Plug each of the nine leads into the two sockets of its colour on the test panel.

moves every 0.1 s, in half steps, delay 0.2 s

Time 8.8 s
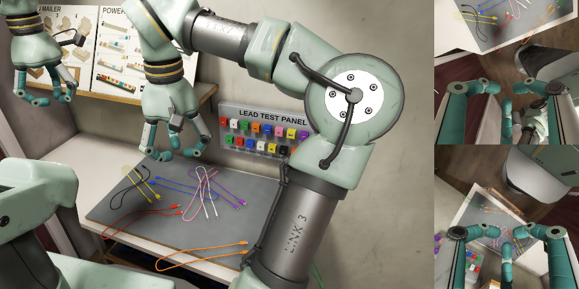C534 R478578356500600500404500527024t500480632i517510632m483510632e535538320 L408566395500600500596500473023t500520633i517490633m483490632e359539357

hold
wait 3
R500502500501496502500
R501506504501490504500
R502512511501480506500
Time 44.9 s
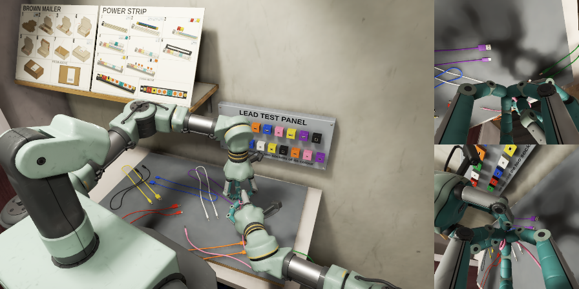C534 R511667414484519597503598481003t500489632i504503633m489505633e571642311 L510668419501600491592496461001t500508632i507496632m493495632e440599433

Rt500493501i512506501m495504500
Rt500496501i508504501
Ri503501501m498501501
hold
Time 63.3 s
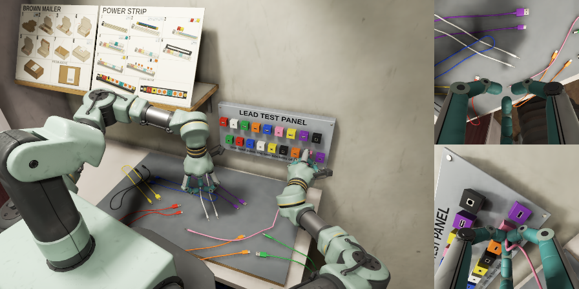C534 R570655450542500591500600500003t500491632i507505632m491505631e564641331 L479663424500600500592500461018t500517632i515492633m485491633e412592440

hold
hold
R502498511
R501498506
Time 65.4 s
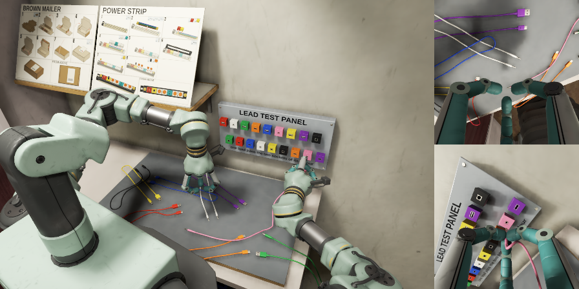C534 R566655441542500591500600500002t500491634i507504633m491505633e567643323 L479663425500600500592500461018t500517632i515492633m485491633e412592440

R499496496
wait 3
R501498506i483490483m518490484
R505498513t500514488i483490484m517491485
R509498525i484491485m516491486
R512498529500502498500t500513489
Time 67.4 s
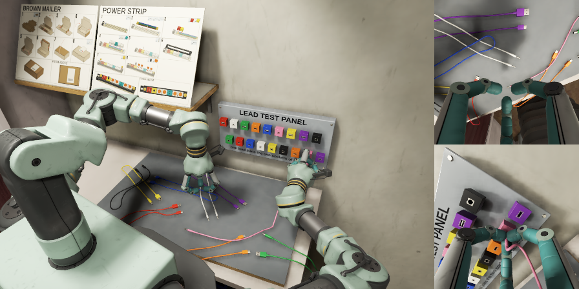C534 R570655450543499591501600500003t500491632i507505632m491505632e563642330 L479663424500600500592500461018t500517632i515492633m485491633e412592440

R506500512
R503500507
hold
hold
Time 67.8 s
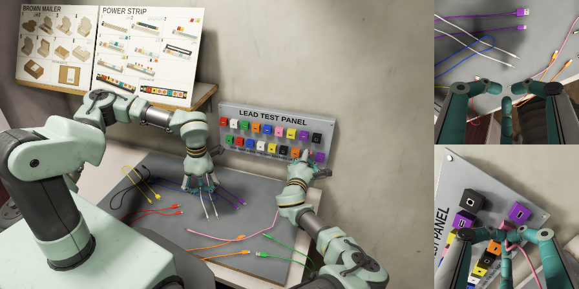C534 R571655450542499591501600500003t500491632i507505632m491505632e563642330 L479663424500600500592500461018t500517632i515492633m485491633e412592440

hold
hold
R504500511t500519486i477486477m523487478
R507500516t500519485i477486476m524487477e496488518
R509500523e493490521
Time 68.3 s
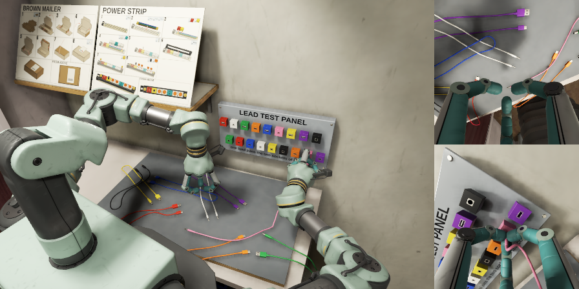C534 R571655450542499591501600500003t500491632i507505632m491505632e564642330 L479663424500600500592500461018t500517632i515492633m485491633e412592440

R512500527
hold
hold
hold
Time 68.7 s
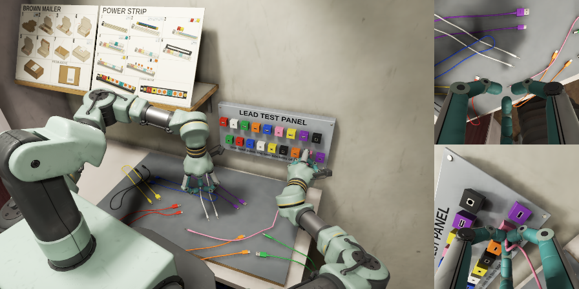C534 R571655450542499591501600501003t500491632i507505632m491505632e564641331 L479663424500600500592500461018t500517632i515492633m485491633e412592440

R510500521
R508500518
R507500514
R505500513
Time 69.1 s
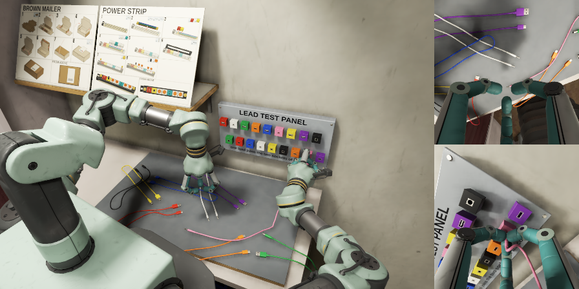C534 R571655450542499591501600500003t500491631i507505632m491505631e563641331 L479663424500600500592500461018t500517632i515492633m485491633e412593440

hold
hold
hold
R505500513
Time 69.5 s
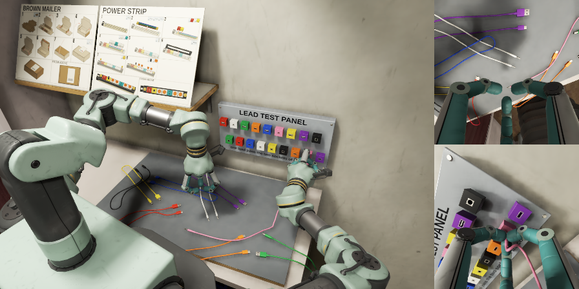C534 R571655450542499591501600501003t500491632i507505632m491505631e564641331 L479663424500600500592500461018t500517632i515492633m485491633e412593440

R504500511
R501500504
R499500498
R494498490
R491498484
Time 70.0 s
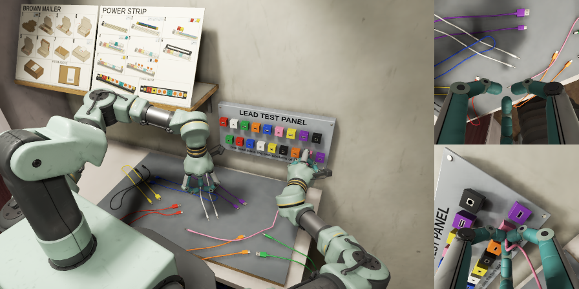C534 R571655450542499591501600501003t500491632i507505632m491505632e564641331 L479663425500600500592500461018t500517632i515492633m485491633e412592440

R485498476
R481498467t500519483i477486474m524486475
R477498458 L497496495
R474498453
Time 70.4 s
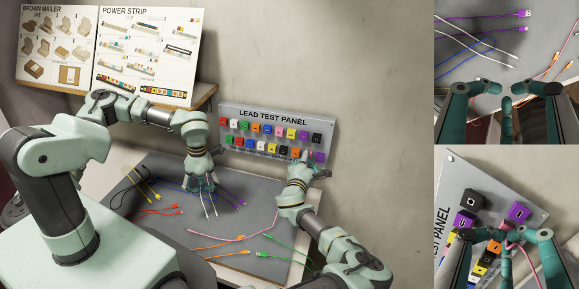C534 R570655449543499590501600500002t500491633i506504633m491505633e565641329 L479663425500600500592500461018t500517632i515492633m485491633e412592440

R480498461
R488498473t500517486i480488480m521488480
Rt500515488i482489483m518490483
hold
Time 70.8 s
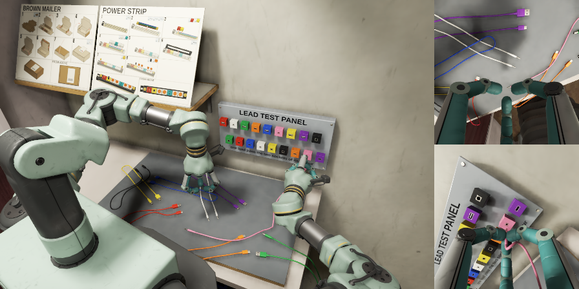C534 R567655442543499590501600500002t500491633i506504633m491505633e566643324 L479663425500600500592500461018t500517632i515492633m485491633e412592440

hold
hold
R501496504502500500500i483490484m518490484
R505496513t500514489i484490485m517490485
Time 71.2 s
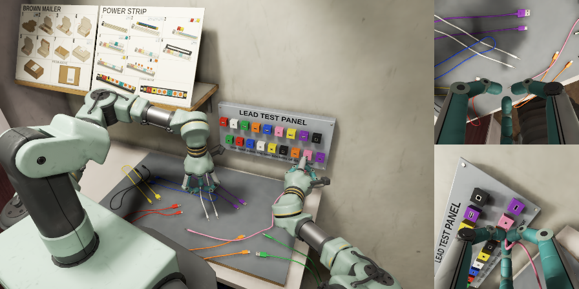C534 R566655441543500590501600500002t500491633i506504633m491505633e567643323 L479663425500600500592500461018t500517632i515492633m485491633e412592440

R509496525504502499500
R511496531t500513490i484491486m516491486
R510496527i485491486
R507496522
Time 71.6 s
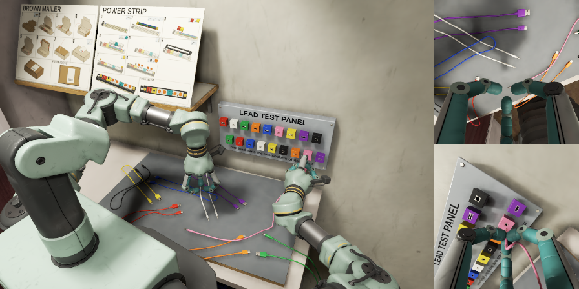C534 R567655444543498590501600502002t500491633i506504633m491505633e566643324 L479663425500600500592500461018t500517632i515492633m485491633e412592440

R508496518
R508496518
R509496523
R512496527t500515488i483490484m518489483
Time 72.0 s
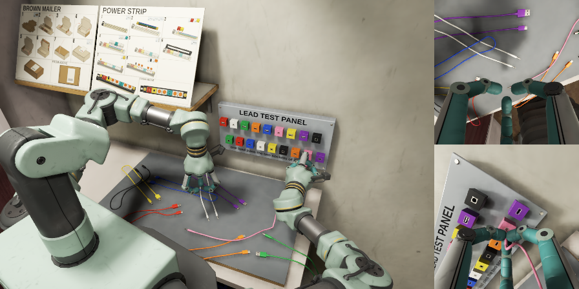C534 R569655447544497590501600502002t500491633i506504633m491505633e564644328 L479663425500600500592500461018t500517632i515492633m485491633e412592440

R512496529t500516486i481489482m519488481
R514498530m520488481
R512498527t500516488i480487481
hold
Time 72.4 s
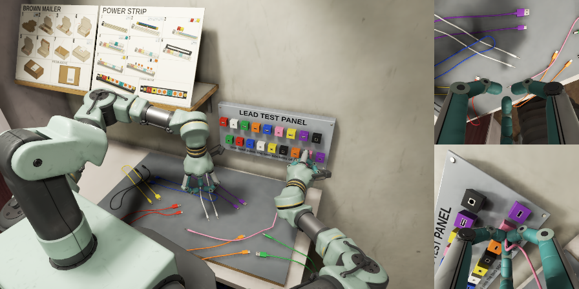C534 R570655450544497590501600502003t500491632i507505632m491505632e563643330 L479663424500600500592500461018t500517632i515492633m485491633e412592440

hold
R508498518
R505498515
R504498511
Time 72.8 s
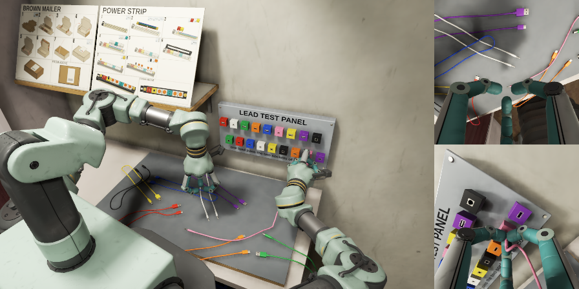C534 R571655450543497590501600502003t500491632i507505632m491505632e563643331 L479663424500600500592500461018t500517632i515492633m485491633e412592440

R502498511
hold
hold
hold
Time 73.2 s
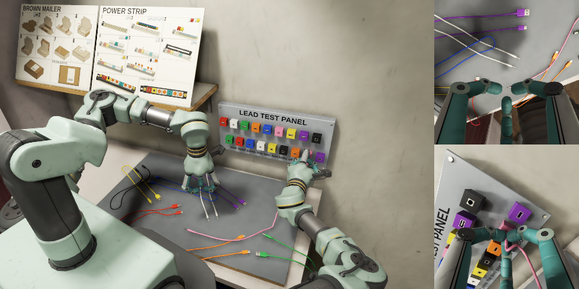C534 R571655450543497590501600502003t500491632i507505632m491505632e563643331 L479663424500600500592500461018t500517632i515492633m485491633e412593440

R505498515t500518487i478487479m522487480
R506498520t500519485i477486476m523487477e491492521
R508498527m524486477e490490524
R511498531e487490528
R511498531e488494526
Re488494524
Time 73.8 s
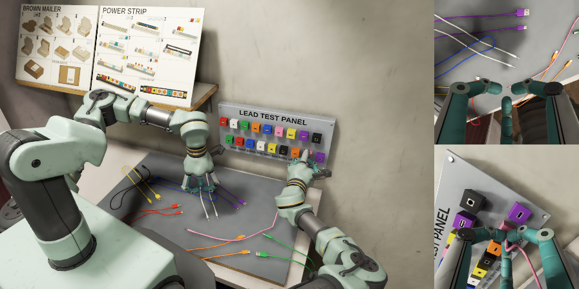C534 R571655450543497590501600502003t500491632i507505632m491505632e563643331 L479663424500600500592500461018t500517632i515492633m485491633e412592440

hold
R509498525
R508498520
R506498518
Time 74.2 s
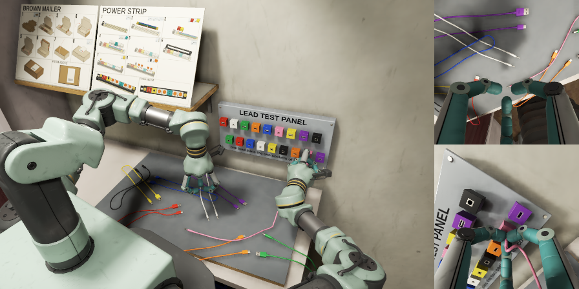C534 R571655450543497590501600502003t500491631i507505631m491505631e562642332 L479663424500600500592500461018t500517632i515492633m485491633e412592440

R504498517
hold
hold
hold
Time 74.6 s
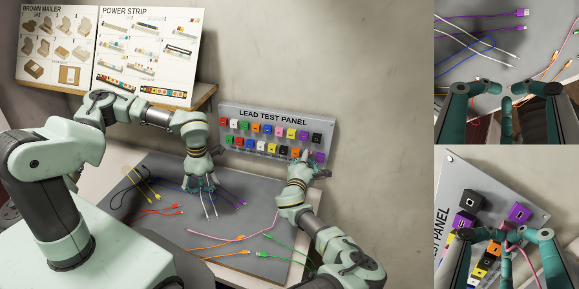C534 R571655450543497590501600502003t500491631i507505631m491505631e563642331 L479663424500600500592500461018t500517632i515492633m485491633e412592440

R505498515
R503498513
R501498506
R496498501
R494498492
R489498485
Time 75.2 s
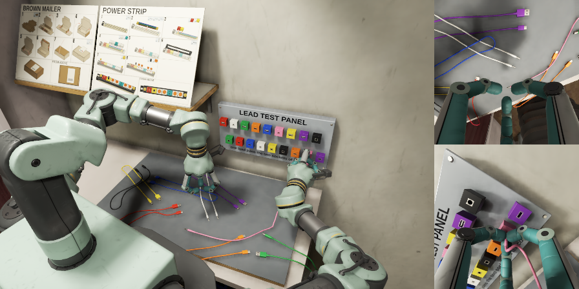C534 R571655450543497590501600502003t500491632i507505631m491505631e563642331 L479663424500600500592500461018t500517632i515492633m485491633e412592440

R485496478
R481496469
R477496458t500520482i477486474m524487474
R474496451
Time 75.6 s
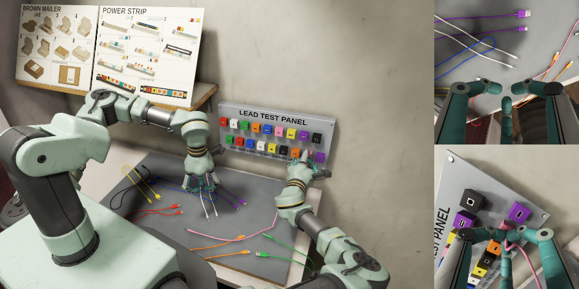C534 R570655450544498590501600502002t500491633i506504633m491505633e564643330 L480663425500600500592500461018t500517632i515492633m485491633e412592440

R477498456
R486498472t500516486i480488480m521488479
R493498486t500514488i482489483m519489482
hold
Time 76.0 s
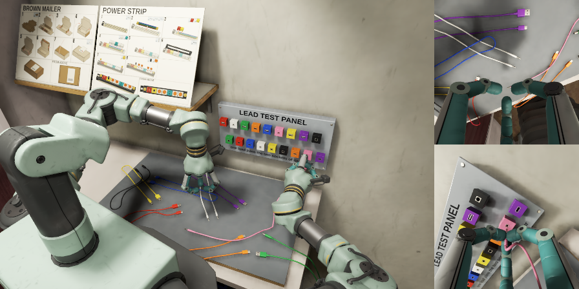C534 R567655444544498590501600502002t500491633i506504633m491505633e565644325 L479663425500600500592500461018t500517632i515492633m485491633e412592440

R497498495
hold
hold
hold
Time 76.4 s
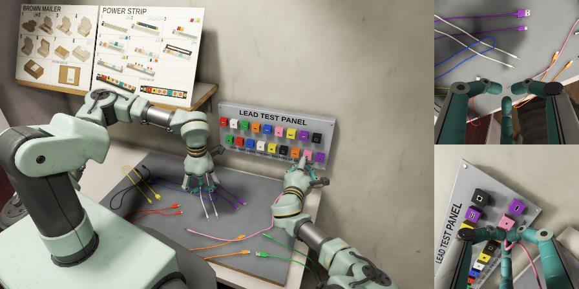C534 R566655441544498590501600502002t500491633i506504633m491505633e566644323 L479663425500600500592500461018t500517632i515492633m485491633e412592440

R503496507502504499500t500514489i483490484m518490483
R507498516504506499500t500513489i484490485m517490484
R510498527507510497500t500513490
R511498531509512498500i485491486
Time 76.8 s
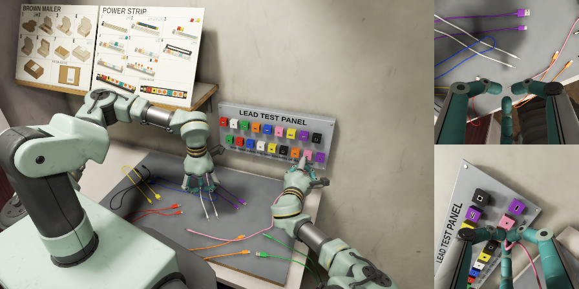C534 R566655441544497590501600502002t500491633i506504633m491505633e566645323 L479663425500600500592500461018t500517632i515492633m485491633e412592440

R510496529m516491485
R509494523504506499500t500512490
R510496519
R510496521
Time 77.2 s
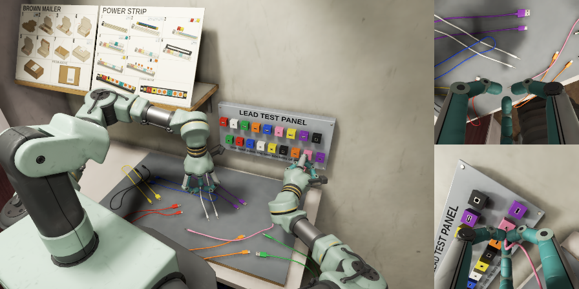C534 R568655446549493587502600506002t500491633i506504633m491505633e562647329 L479663425500600500592500461018t500517632i515492633m485491633e412592440

R513496524t500514489i484490485m518490483
R514494528t500515488i482489483m519489481
R516496530t500516487i481488481m521488480e489486530
R517496533i480488481m520488482e488484532
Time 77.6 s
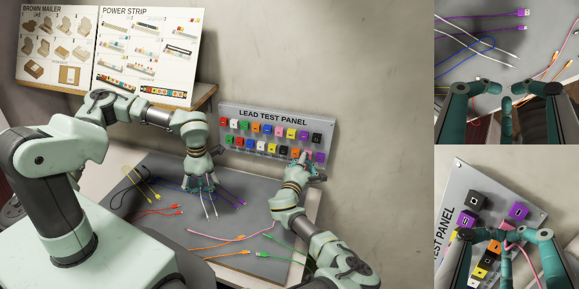C534 R569655448549493587503600507002t500491633i506504632m491505633e561647331 L479663425500600500592500461018t500517632i515492633m485491633e412592440

R515496532t500516488
R511496525i480488482
hold
R508496518
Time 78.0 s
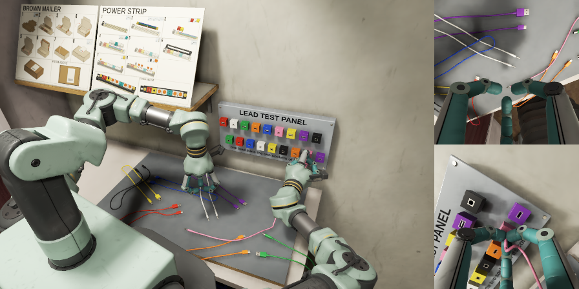C534 R571655451549493587503600507003t500491632i507504632m491505632e560646334 L479663424500600500592500461018t500517632i515492633m485491633e412592440

R505496513
R504496509
R502496509
hold
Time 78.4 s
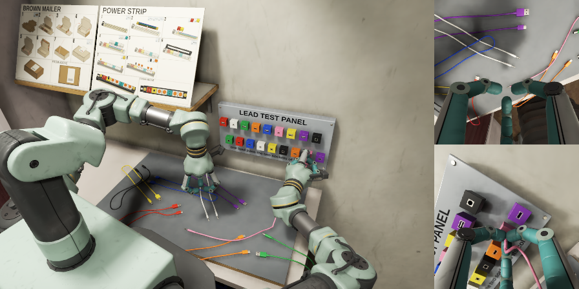C534 R571655451549493587503600507003t500491632i507504632m490505632e560645334 L479663424500600500592500461018t500517632i515492633m485491633e412592440

hold
hold
R501496506t500512492i485491487m516491488 L491506494500490500500i499500499m501501499
R499496504t500504497i494497496m506496496 L483516484500476500500i499500500m501500500
